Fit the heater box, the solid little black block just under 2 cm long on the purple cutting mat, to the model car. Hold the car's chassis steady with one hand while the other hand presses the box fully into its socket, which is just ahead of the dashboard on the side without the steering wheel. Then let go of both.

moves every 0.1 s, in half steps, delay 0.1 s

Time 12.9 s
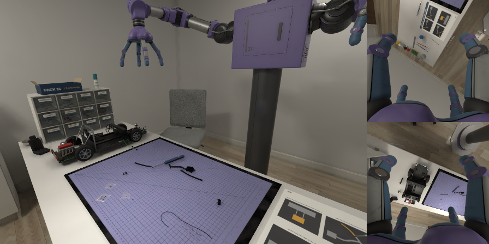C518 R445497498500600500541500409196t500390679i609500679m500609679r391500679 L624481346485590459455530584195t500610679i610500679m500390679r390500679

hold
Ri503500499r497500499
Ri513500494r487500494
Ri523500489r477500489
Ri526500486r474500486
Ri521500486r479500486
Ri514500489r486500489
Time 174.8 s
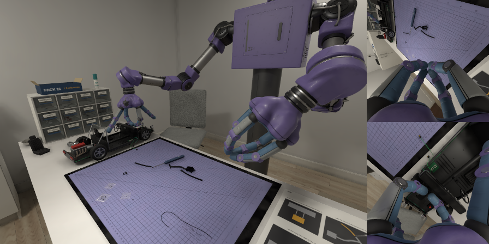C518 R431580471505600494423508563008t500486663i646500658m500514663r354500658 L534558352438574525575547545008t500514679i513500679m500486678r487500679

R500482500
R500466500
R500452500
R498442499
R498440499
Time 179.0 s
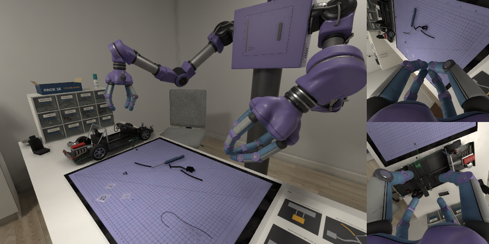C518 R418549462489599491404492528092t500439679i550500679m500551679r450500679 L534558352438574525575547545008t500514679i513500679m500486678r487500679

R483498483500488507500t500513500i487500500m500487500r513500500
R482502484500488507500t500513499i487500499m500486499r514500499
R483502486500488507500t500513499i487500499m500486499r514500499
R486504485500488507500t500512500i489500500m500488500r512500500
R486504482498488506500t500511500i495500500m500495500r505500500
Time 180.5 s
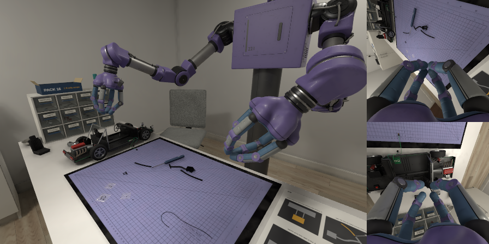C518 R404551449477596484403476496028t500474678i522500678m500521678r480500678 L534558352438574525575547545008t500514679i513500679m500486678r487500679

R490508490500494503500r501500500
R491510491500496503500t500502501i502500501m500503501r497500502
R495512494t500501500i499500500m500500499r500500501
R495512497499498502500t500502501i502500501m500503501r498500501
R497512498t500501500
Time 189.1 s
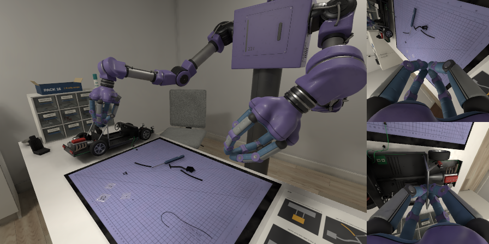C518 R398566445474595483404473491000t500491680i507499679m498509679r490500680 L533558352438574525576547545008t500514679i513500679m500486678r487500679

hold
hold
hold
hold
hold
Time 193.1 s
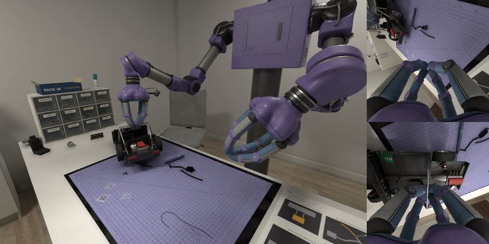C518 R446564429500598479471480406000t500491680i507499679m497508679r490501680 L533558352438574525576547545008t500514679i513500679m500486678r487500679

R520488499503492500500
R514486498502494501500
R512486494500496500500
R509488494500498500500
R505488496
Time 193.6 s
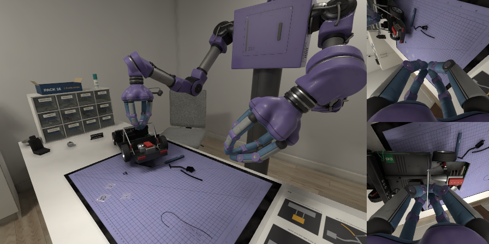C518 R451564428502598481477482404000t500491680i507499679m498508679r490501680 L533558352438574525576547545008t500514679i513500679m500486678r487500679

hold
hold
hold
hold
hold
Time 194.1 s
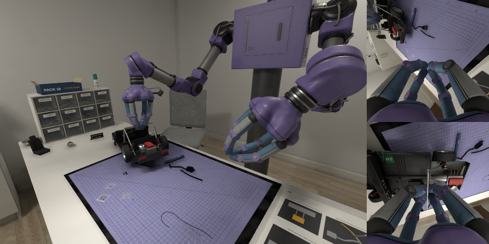C518 R451564428502598481478482404000t500491680i507499679m498508679r490501680 L533558352438574525576547545008t500514679i513500679m500486678r487500679

hold
hold
R500490503
hold
hold
hold
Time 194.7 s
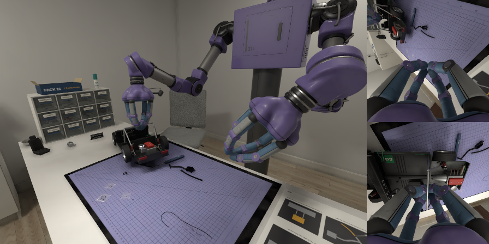C518 R451565428502598481477482404000t500491680i507499679m498508679r490501680 L534558352438574525576547545008t500514679i513500679m500486678r487500679

R501488498
R504488498500498500500
R509488494
R511486491500498500500
R514488488500496500500
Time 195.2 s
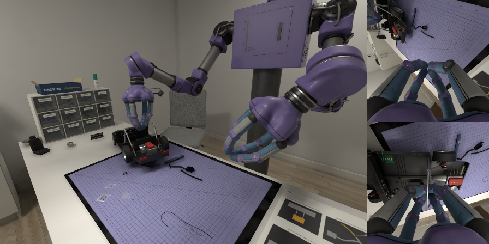C518 R452565427502598481478482404000t500491680i507499679m498508679r490501680 L533558352438574525576547545008t500514679i513500679m500486678r487500679

R515490486
R516492487500498500500
R514492488499498502500
R510494493
R507496493
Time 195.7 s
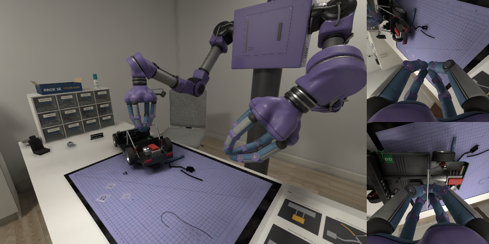C518 R456565424502598481481482404000t500491680i507499679m498508679r490501680 L534558352438574525576547545008t500514679i513500679m500486678r487500679

R506496495500498500500
R505494496
R503494500
R501496498
R501496498
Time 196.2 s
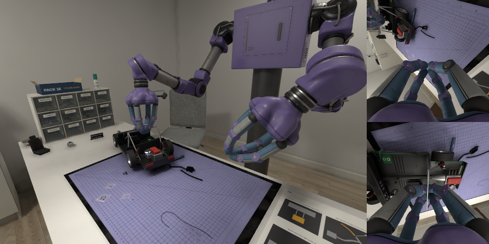C518 R457567423502598481482482403000t500491680i507499679m498508679r490501680 L533558352438574525576547545008t500514679i513500679m500486678r487500679

R501494498
R503494500
R503494500
hold
hold
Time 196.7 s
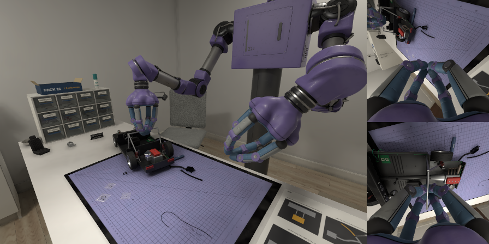C518 R457569422502598481482481403000t500491679i507499679m497508679r490501680 L533558352438574525576547545008t500514679i513500679m500486678r487500679

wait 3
R500496500
R501498498
R501498498
R501500498
hold
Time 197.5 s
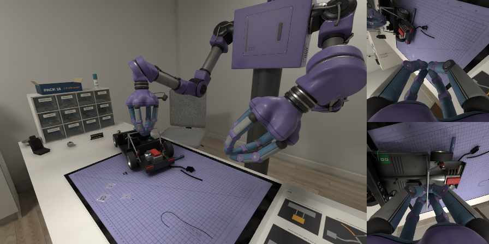C518 R458569422502598481482481403000t500492679i506498679m497508679r491501679 L534558352438574525575547545008t500514679i513500679m500486678r487500679

hold
hold
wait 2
R500512500t500513492i484502489m503482488r519499488
R500514500t500501500i501502500m502500500r501499500
Rt500490500i514501501m503512500r489499499
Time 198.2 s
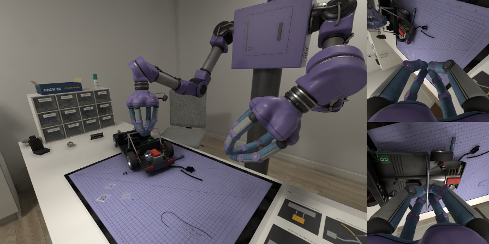C518 R458570421502598481482481403000t500492679i506498679m497508679r490501680 L534558352438574525575548545008t500514679i513500679m500486678r487500679

Rt500486500i519500502m502514499r487499499
Rt500488499i514500500r488500499
Ri507500499r493500500
Rm500503500
hold
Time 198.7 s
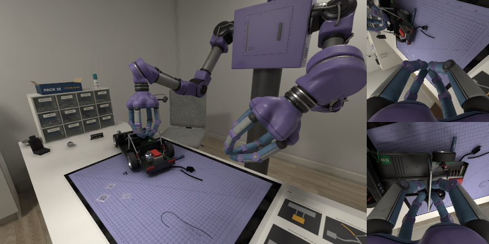C518 R458571421502598481482481403027t500477679i524500680m500523679r477500679 L534558352438574525575547545008t500514679i513500679m500486678r487500679

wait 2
R500496500
R499492502
R498482503
R499476504
R501472506
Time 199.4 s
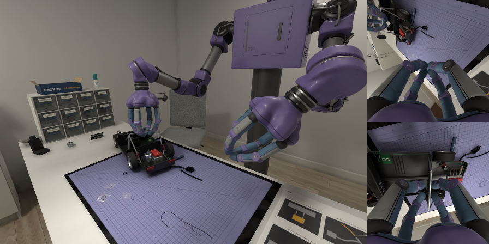C518 R457569422502598481482481403028t500476679i524500679m500524679r476500679 L534558352438574525575548545008t500514679i513500679m500486678r487500679

R501470506
R498470506
R498474503
R498482503
R500488503
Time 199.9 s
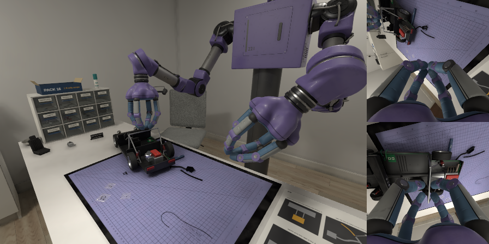C518 R457562423502598481482481403028t500476679i524500679m500524679r476500679 L534558352438574525575548545008t500514679i513500679m500486678r487500679

hold
hold
hold
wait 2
R499496502500498500500
R498490503500494500500
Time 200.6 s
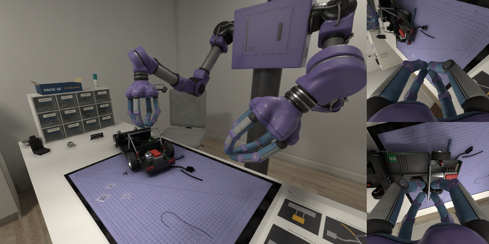C518 R457560424502598481482481403028t500476679i524500679m500524679r476500679 L534558352438574525575547545008t500514679i513500679m500486678r487500679

R495484507502488501500
R495478511500482503500
R489476519501476506500
R484478526501472506500
R482484529502468504500
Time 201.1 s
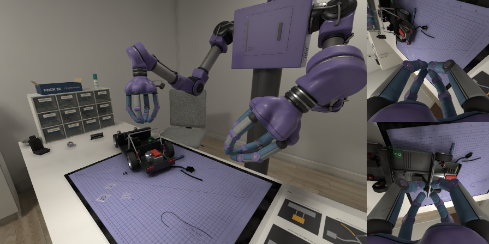C518 R456555426502598482496482402028t500476679i524500679m500524679r476500679 L534558352438574525575548545008t500514679i513500679m500486678r487500679

R482488532502468504500
R480490535501468506500
R480492535499468504500
R482494529500472503500
R485494524502476504500
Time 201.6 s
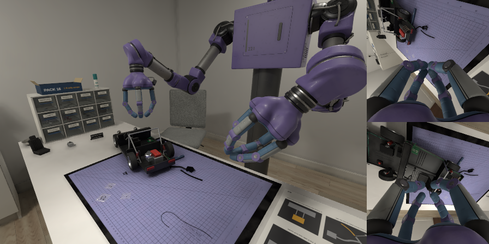C518 R451552435503599483526483405028t500476679i524500679m500524679r476500679 L534558352438574525575548545008t500514679i513500679m500486678r487500679

R491496516500484503500
R492498511502490501500
R497500505
hold
hold
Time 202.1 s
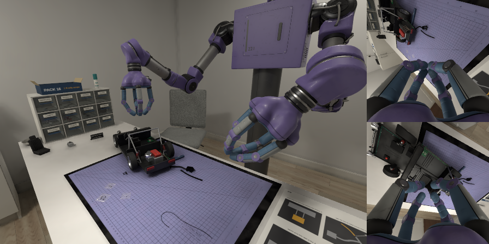C518 R448551439503599485539484409028t500476679i524500679m500524679r476500679 L534558352438574525575547545008t500514679i513500679m500486678r487500679

hold
Rt500499500i501500501m500501500r499500501
Rt500487504i517500506m500513504r483500506
Rt500461508i559500508m500540508r446500509
Rt500440505i589500496m500567504r406500494
Rt500436497i592500479m500569497r407500481
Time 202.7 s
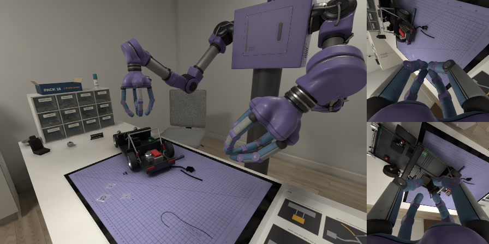C518 R449551439503599485539485409058t500460684i544500686m500538683r457500686 L534558352438574525575547545008t500514679i513500679m500486678r487500679

Rt500455493i560500478m500549492r437500476
Rt500476493i528500485m500525493r471500483
Rt500489496i516500489r489500492
Ri510500492r490500492
Ri509500492
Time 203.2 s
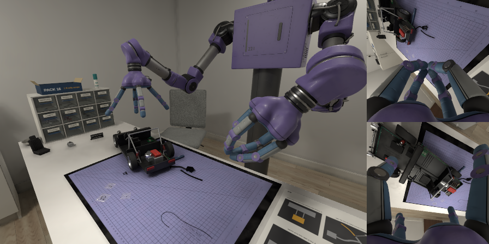C518 R449551439503599485539485409196t500392679i637500665m500608679r366500667 L534558352438574525575548545008t500514679i513500679m500486678r487500679

hold
Rt500507500m500494500r492500493
R500500500499498502500t500514500m500488500
R499500502499494502500m500489500
R498502503500490500500t500509500m500489500
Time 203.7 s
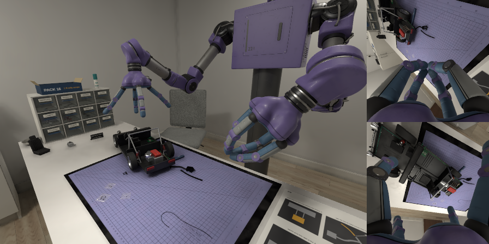C518 R448551439503599484539484409186t500398679i645500658m500603679r358500661 L534558352438574525575547545008t500514679i513500679m500486678r487500679

R497502505502488501500t500505500m500489499
R497502508500482503500t500505500m500489500
R496502509499478504500t500505500m500489500
R496502509499474504500t500507500m500488500
R493502510501472506500t500508500m500488500
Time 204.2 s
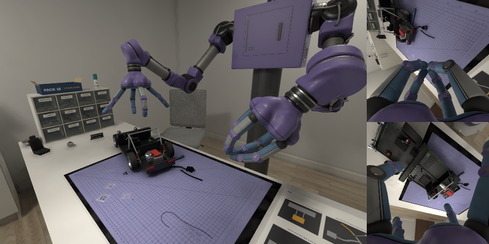C518 R448551441503599485552485416157t500409679i645500657m500586679r356500660 L534558352438574525575548545008t500514679i513500679m500486678r487500679

R493502510502472504500t500508500m500488500
R495504511502472504500t500508500m500488500
R496502509499472504500t500508500m500488500
R495502511499472504500t500508500m500488500
R493502510501472506500t500508500m500488500
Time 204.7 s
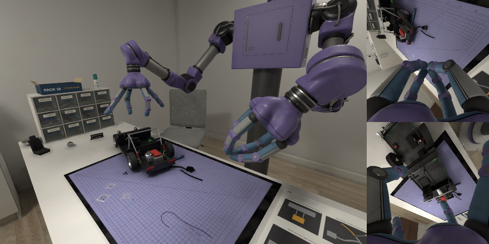C518 R446552443503599486573489433126t500422679i645500657m500567679r356500660 L534558352438574525575548545008t500514679i513500679m500486678r487500679

R493504510501472506500t500511500m500488500
R495502511499472504500t500512500m500488500
R495502511500474503500t500512500m500488498
R494502508502474504500t500512500m500488493
R494504508501472506500t500512500m500488489
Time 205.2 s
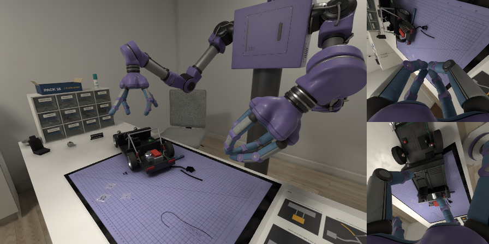C518 R445553446502599487589492454091t500439679i645500657m500549679r356500660 L534558352438574525575548545008t500514679i513500679m500486678r487500679

R495504511501472506500t500512499m500487486
R495502511501472506500t500512494m500488491
R495502511499472504500t500512490m500489495
R495504511500472503500t500511489m500490499
R495504511502472504500t500512490m500487500
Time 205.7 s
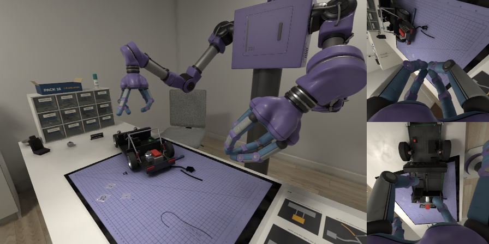C518 R443553449501599488598497480052t500459673i645500657m500530664r356500660 L534558352438574525575548545008t500514679i513500679m500486678r487500679

R493502510501472506500t500510494m500493500
R495502511499472504500t500507497m500494499
R495504511499472504500t500505499m500496499
R494504508501472506500t500504499
R493502510501472506500t500504500
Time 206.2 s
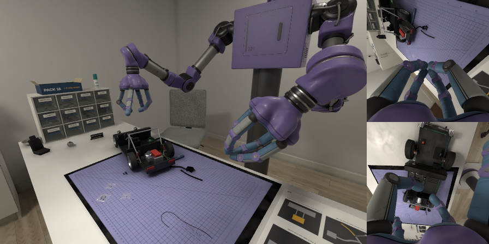C518 R442554452500599489600501507026t500473663i645500657m500518663r356500660 L534558352438574525575548545008t500514679i513500679m500486678r487500679

R495502511502472504500t500506500
R495502511500472503500t500505500
R495504511499472504500t500505500
R495504511501474506500t500501499m500499499
R496504509502474504500t500502498i498500502m500496497r499500499
